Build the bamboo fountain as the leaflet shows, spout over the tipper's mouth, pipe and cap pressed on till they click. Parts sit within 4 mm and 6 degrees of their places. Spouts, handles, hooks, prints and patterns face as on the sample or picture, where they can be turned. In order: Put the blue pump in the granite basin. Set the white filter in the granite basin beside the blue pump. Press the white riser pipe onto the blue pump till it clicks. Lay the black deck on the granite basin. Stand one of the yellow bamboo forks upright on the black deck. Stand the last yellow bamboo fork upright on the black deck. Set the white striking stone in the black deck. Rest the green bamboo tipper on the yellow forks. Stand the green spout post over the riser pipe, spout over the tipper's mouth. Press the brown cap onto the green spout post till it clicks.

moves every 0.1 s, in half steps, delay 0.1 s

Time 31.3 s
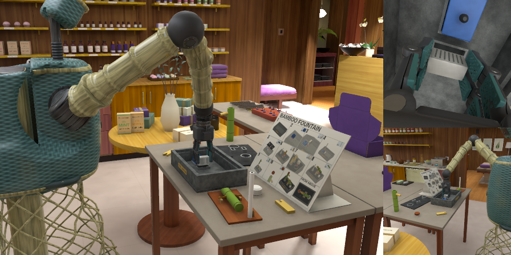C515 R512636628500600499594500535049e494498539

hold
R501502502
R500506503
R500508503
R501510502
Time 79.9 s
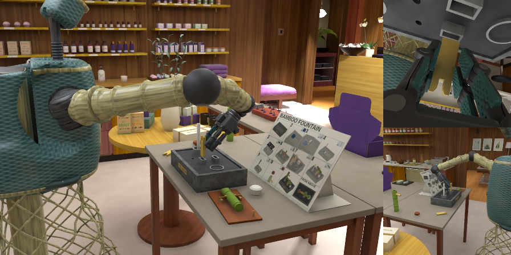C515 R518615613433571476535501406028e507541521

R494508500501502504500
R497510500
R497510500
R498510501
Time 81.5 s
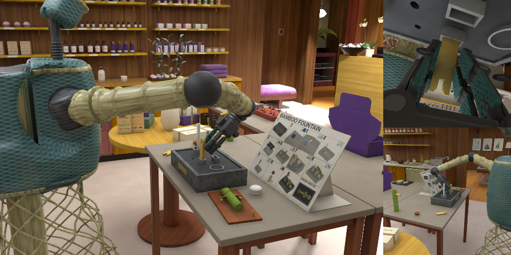C515 R517618613431568476534502406028e507543522

R497494500502500499500
R497492500
R497494503
R497500503
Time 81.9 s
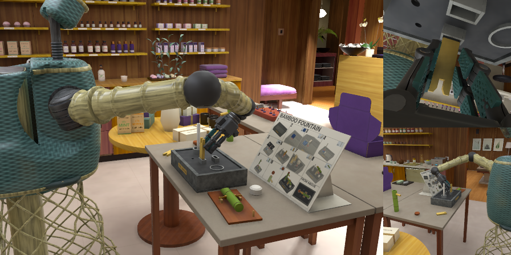C515 R517617613431569477534503406028e507542521

R498506501
R500510500
R500512500
R498514501
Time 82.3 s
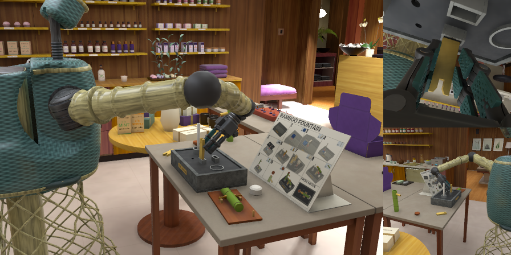C515 R517618613431568477534502406028e507543522

R498518501
R497522500
R500500500502500499500
hold
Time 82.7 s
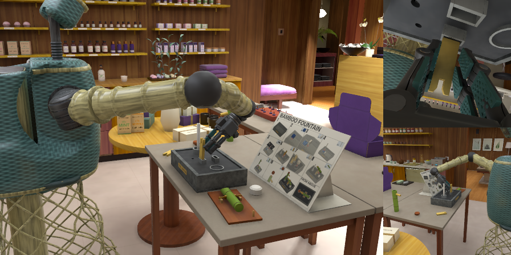C515 R517618613430567476534502406028e508543523

hold
hold
hold
hold
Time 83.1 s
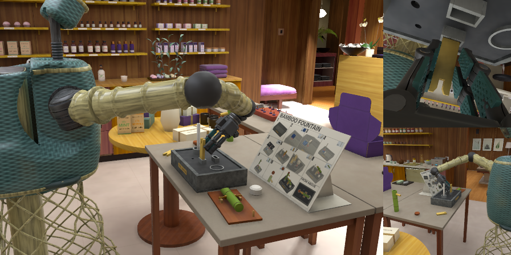C515 R517618613431568476534502406028e507543522

R497500500502502499500
R496496498
R496494498
R497496500502500499500
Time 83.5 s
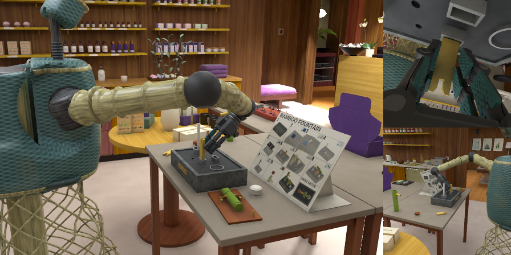C515 R517617613431569477534503406028e507542521

R498500501500500497500
R498504501
R500508500
R500510500
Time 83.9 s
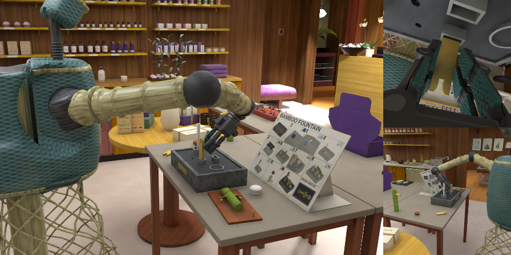C515 R516617613432570477534502406028e507542521

R500514500
R500518500
R500522500
R501500502500500500500
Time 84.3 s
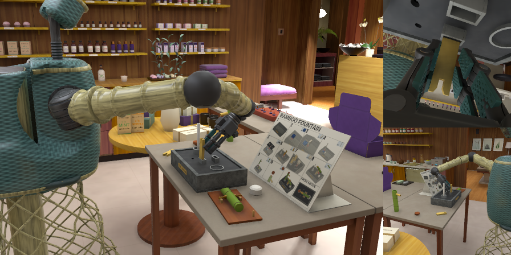C515 R517618613430567476534502406028e508543522

R499500498502500496500
hold
hold
hold
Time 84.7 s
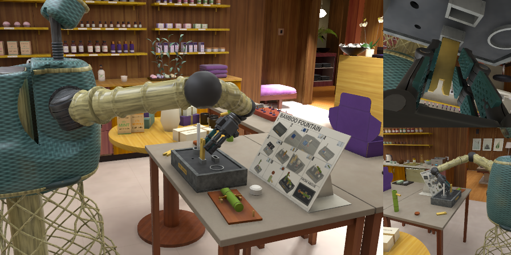C515 R517618613432569477534502406028e507542521

hold
R498500501503502497500
R498498501503502495500
hold
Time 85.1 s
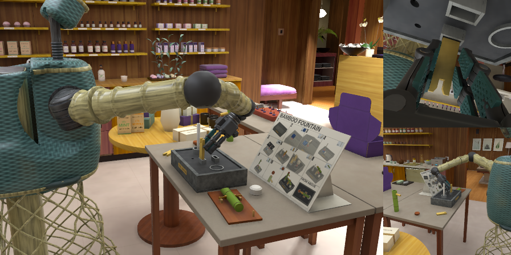C515 R517617613432570478533503406028e506542520

R501498502
hold
hold
hold
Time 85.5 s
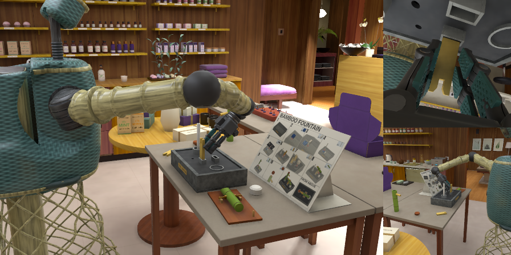C515 R517617613433571478533502406028e506542520

hold
R501502502
hold
R501504502
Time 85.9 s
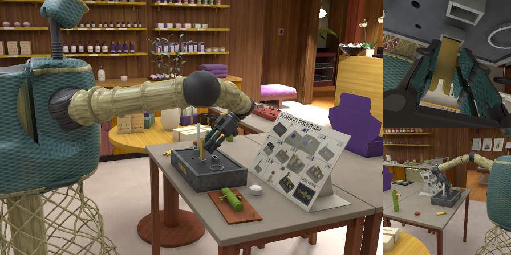C515 R517618613433571478533502406028e506542520

R501504502
R501504502
R501506502
R500508500502500499500
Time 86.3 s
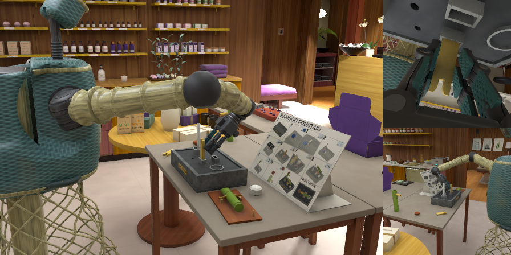C515 R517618613432570478533502406028e507543521

R498510501
R498512501
R500512503
R501512502
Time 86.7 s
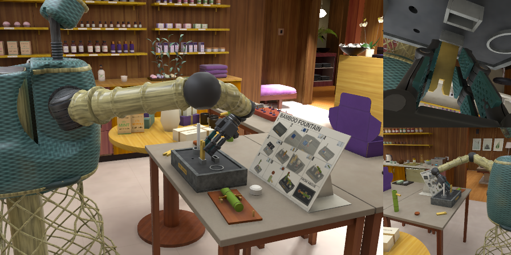C515 R517620613432570478533503406028e507544521

R500512500
R500514500
R500514500
R500514503
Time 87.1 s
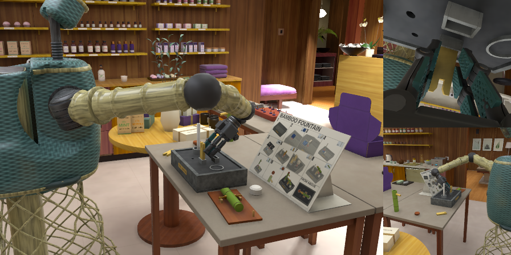C515 R517622613432570478533503406028e507544521

R498516501
R500522500
R500526500
R500500500503500497500
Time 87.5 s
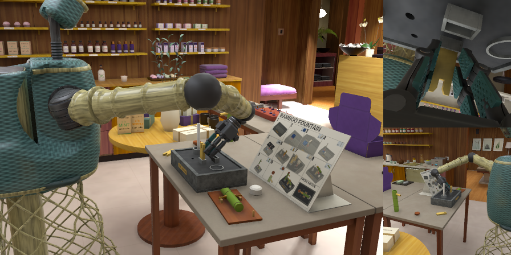C515 R517623613431569477533502406028e508545523

hold
hold
hold
R498502501
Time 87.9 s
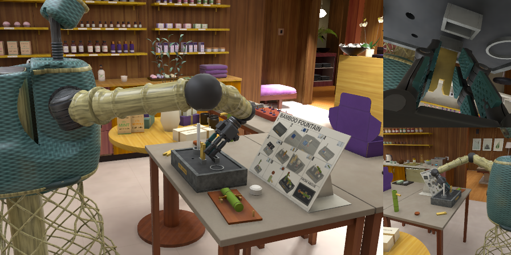C515 R517622613432570478533503406028e507544521

hold
R498502501502500499517
hold
hold
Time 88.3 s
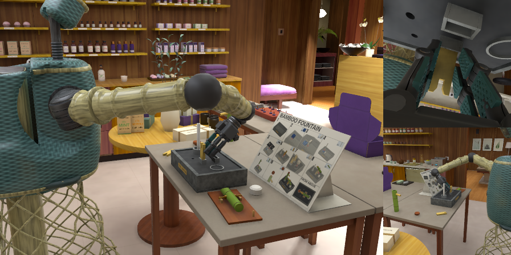C515 R517623613433571478533503406038e507544521

hold
hold
hold
R499478498500500500510
R497454500
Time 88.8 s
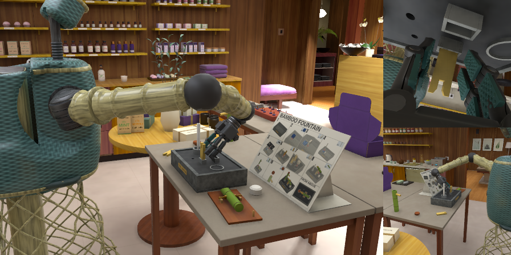C515 R517622613433571478533503406046e507544521

R493424504504496492500
R485408510504492483500
R470414517508490475500
R458436525512488471500
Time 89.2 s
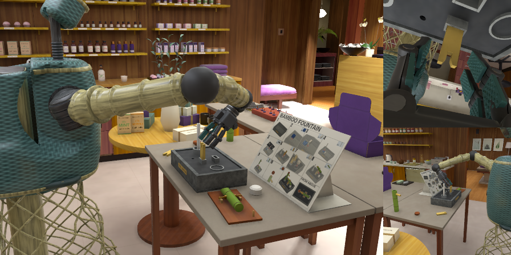C515 R515606614440577478537503407056e503535517

R448464531514486470500
R440490537514484470500
R437510540517484470500
R439520539518486469500
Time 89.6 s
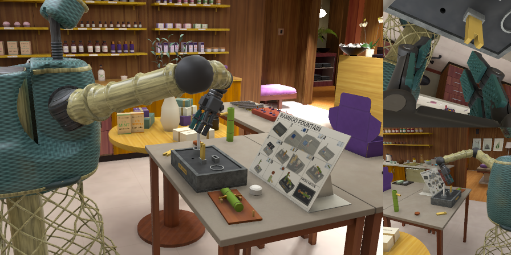C515 R503600621462590481548502412056e500529515

R443528541520486470500
R445532544518484472500
R450532550519484473500
R454532554521486472500
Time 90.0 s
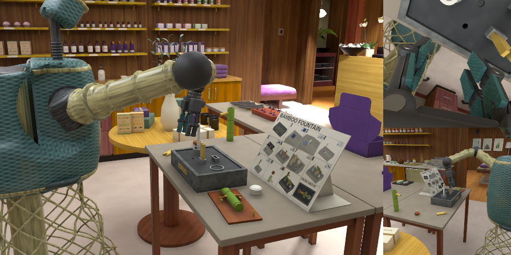C515 R490607631487599492560501420056e500527517

R458532556524486472500
R461534559524486472500
R466534562525486474500
R468532564523484475500e523512546
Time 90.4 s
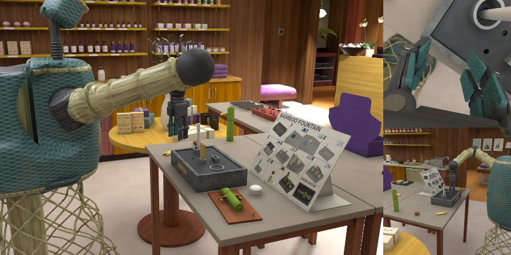C515 R482613642506600506567501426056e503525525

R469532565526484475500e524516547
R472532566526484475500e524516553
R475532566528486477500e525524555
R476532567528486477500e528534558
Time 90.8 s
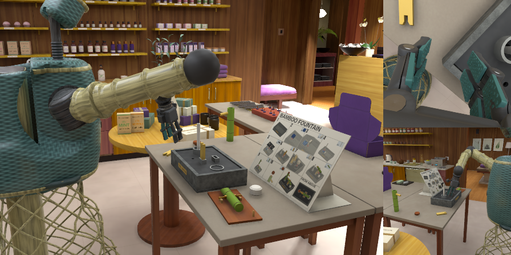C515 R476620656522594526576500434056e509528537

R477532569528484477500e529544559
R478532571529484478500e529558559
R481530571530486480500e528566555
R483528567529486481500e526572549
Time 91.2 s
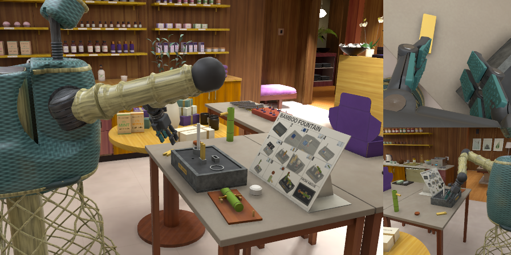C515 R470627673533580550583500444056e515539550

R487524553524488485500e518566537
R491516539518492490500e512552524
R496510519510496494500
hold
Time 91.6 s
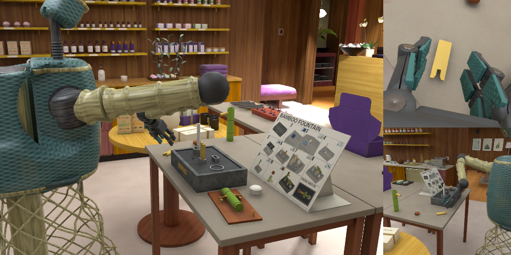C515 R468630681535571561587500450056e518549557

hold
hold
R501500502
hold
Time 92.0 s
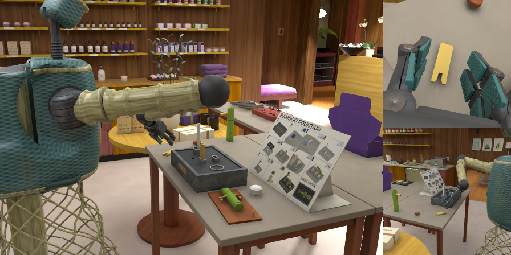C515 R468631681536570562587500450056e518550556

R501500502
R503502500
hold
hold
hold
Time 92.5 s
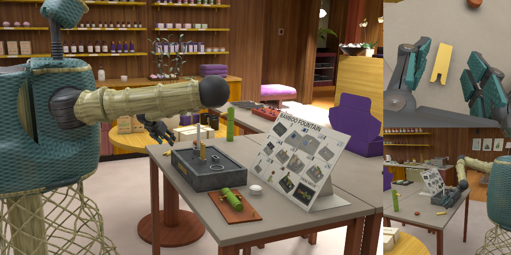C515 R468631681536570562587500450056e518550556

R502516506
R506534513
R507548518498500501500e507540520
R507550518
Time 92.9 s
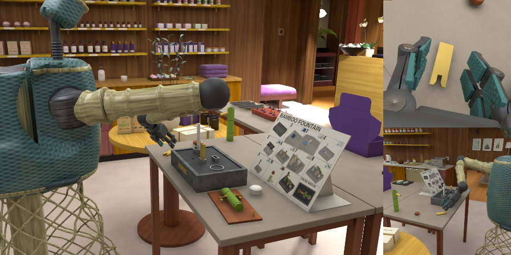C515 R469637684535570562587500450056e519554559

R507542512
R504528507
R501514504
hold
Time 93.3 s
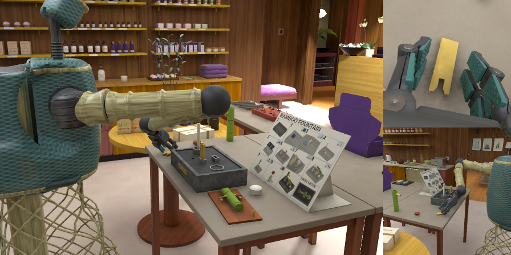C515 R470644686535570562587500450056e519559561

hold
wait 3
R497500500
hold
hold
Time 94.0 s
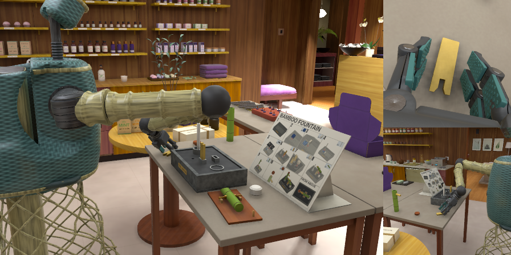C515 R470644686535570562587500450056e519559562

hold
R500500500500500500460
R500500500500500500460
R500500500500500500460
hold
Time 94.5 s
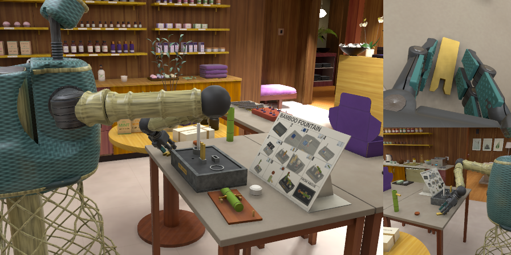C515 R470644686535570562587500450029e519559562

hold
hold
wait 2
R500482500
R500462500e496468495
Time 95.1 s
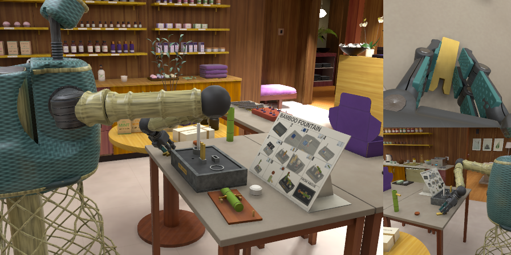C515 R470643686535570562587500450028e519558561

R507434496494504502500e492434491
R518414490488506507500e483406480
R531412484479510512500e477388472
R546420477473514518500e468388472
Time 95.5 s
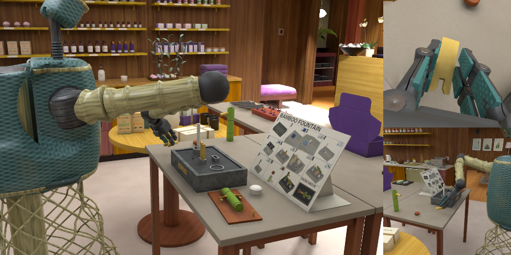C515 R474627683534577554584500446028e516540557

R559436474470516520500e470406465
R566448470471516522500
R571460466472516523500
R577470464472516523500
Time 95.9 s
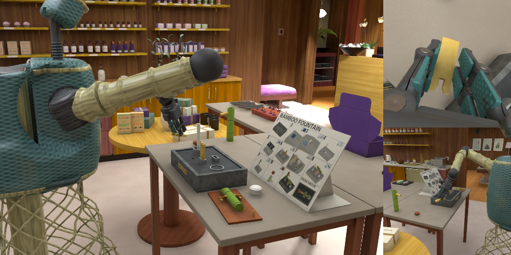C515 R488615677526591533578501437028e510524549

R578480463472516523500e492490475
R581486463472516523500e499504483
R581490460474516525500
R580490459475516523500
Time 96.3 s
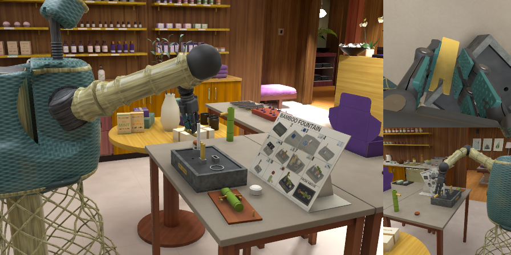C515 R505612669511599512570501428028e509524545

R577490458477516525500
R575490455477516525500
R574492448476516528500
R569492445478514527500
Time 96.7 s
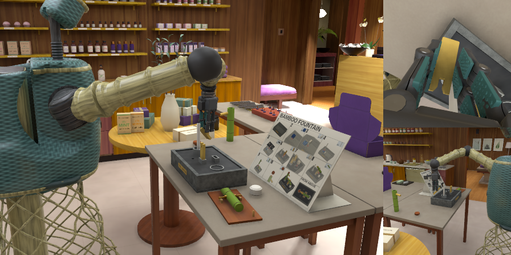C515 R523609657489599494560502420028e510526544

R561490438479514528500
R553488432479514528500
R539490422479516528500
R524492417480516530500
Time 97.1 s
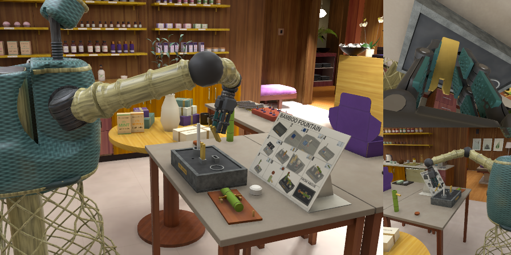C515 R533607644469594484551502414028e510530541

R506496411482514531500
R493500411483514530500
R488512418483514530500
R488522429485514529500
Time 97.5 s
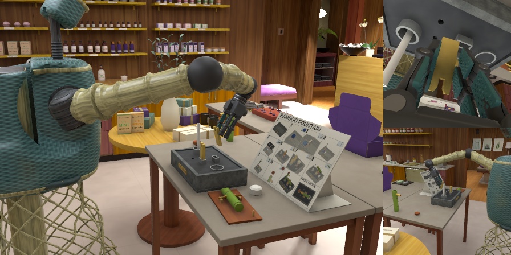C515 R532608623445580478540502408028e509534533

R491532452488510523500
R495532475493506516500
R497526490496504511500
R497518497497504505500
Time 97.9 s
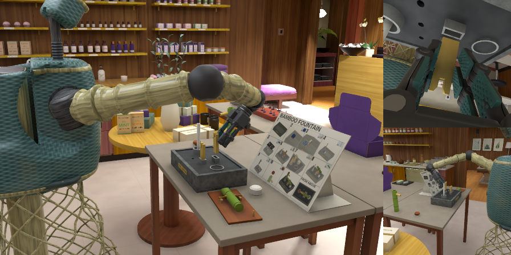C515 R532614618435573477535502406028e510539531

R499510498497502503500
hold
R498500501
hold
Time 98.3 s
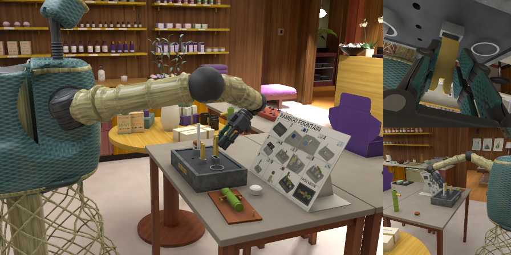C515 R531615618434572477534501406028e510540531

hold
hold
R498502501
R497504503
R497508503
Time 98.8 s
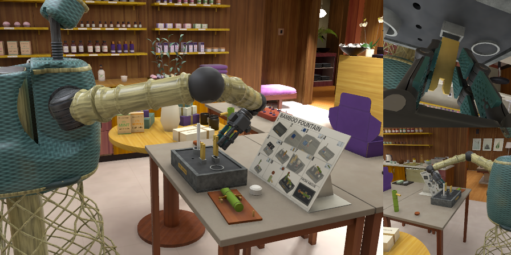C515 R531615618434572477534501406028e510540531

R498508501
R498510501
R498510501
R500510500
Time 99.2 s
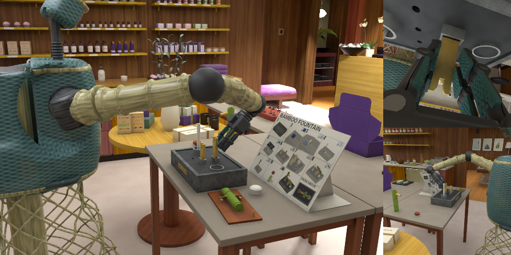C515 R531617618434572477534501406028e511541532

R497510500
R497510500
R497510500
R497512500
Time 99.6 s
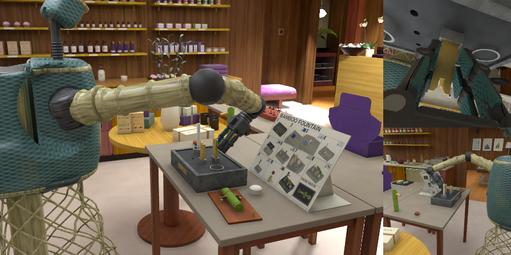C515 R531619618434572477535501406028e511542532

R497512500
R497512500
R497512500
R497512500
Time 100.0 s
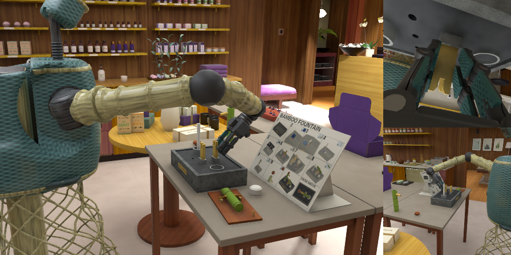C515 R531622618434572477535501406028e511543532

R497512500
R497512500
R497518500
R497522500
